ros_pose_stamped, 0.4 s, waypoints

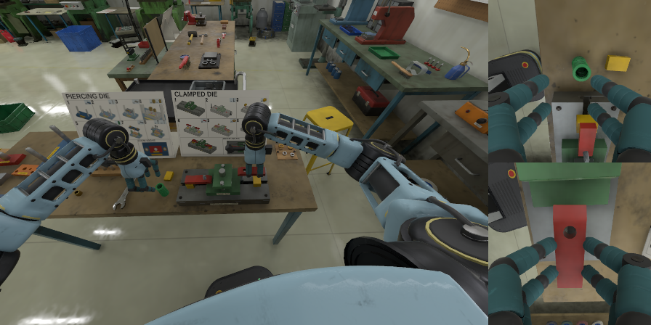R 447 -152 138, -1 -1 -100, 96 -28 -1, 26, tips 19 -21 130, 19 21 131, -19 21 131, -19 -21 131. L 506 211 133, 1 -1 -100, 97 -26 1, 44, tips 19 30 130, 19 -30 131, -19 -30 131, -19 30 130. Base. Camera 128 -20 624, 59 -18 -79, -28 -96 0
right_pose: {position: {x: 0.4468, y: -0.1518, z: 0.1384}, orientation: {x: -0.801, y: -0.599, z: 0.007, w: 0.001}}
right_gripper: {position: 0.0258}
right_thumb: {thumb_x: 0.0189, thumb_y: -0.0206, thumb_z: 0.1302}
right_index: {index_x: 0.0186, index_y: 0.0214, index_z: 0.1308}
right_middle: {middle_x: -0.0186, middle_y: 0.0211, middle_z: 0.1308}
right_ring: {ring_x: -0.0186, ring_y: -0.0209, ring_z: 0.1306}
left_pose: {position: {x: 0.5064, y: 0.2113, z: 0.1330}, orientation: {x: 0.793, y: 0.609, z: -0.001, w: 0.006}}
left_gripper: {position: 0.0436}
left_thumb: {thumb_x: 0.0187, thumb_y: 0.0301, thumb_z: 0.1305}
left_index: {index_x: 0.0186, index_y: -0.0298, index_z: 0.1308}
left_middle: {middle_x: -0.0186, middle_y: -0.0300, middle_z: 0.1306}
left_ring: {ring_x: -0.0186, ring_y: 0.0299, ring_z: 0.1304}
base: {forward: 0.0000, left: 0.0000, turn_left: 0.000}

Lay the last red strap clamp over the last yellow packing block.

right_pose: {position: {x: 0.4521, y: -0.1409, z: 0.1284}, orientation: {x: -0.796, y: -0.605, z: 0.001, w: 0.001}}
right_gripper: {position: 0.0113}
right_thumb: {thumb_x: 0.0189, thumb_y: -0.0028, thumb_z: 0.1237}
right_index: {index_x: 0.0186, index_y: -0.0065, index_z: 0.1182}
right_middle: {middle_x: -0.0186, middle_y: -0.0067, middle_z: 0.1183}
right_ring: {ring_x: -0.0186, ring_y: 0.0058, ring_z: 0.1188}
left_pose: {position: {x: 0.5057, y: 0.2108, z: 0.1331}, orientation: {x: 0.793, y: 0.609, z: 0.000, w: 0.006}}
left_gripper: {position: 0.0441}
left_thumb: {thumb_x: 0.0187, thumb_y: 0.0298, thumb_z: 0.1305}
left_index: {index_x: 0.0186, index_y: -0.0302, index_z: 0.1308}
left_middle: {middle_x: -0.0186, middle_y: -0.0298, middle_z: 0.1307}
left_ring: {ring_x: -0.0186, ring_y: 0.0298, ring_z: 0.1305}
base: {forward: 0.0001, left: 0.0003, turn_left: 0.001}
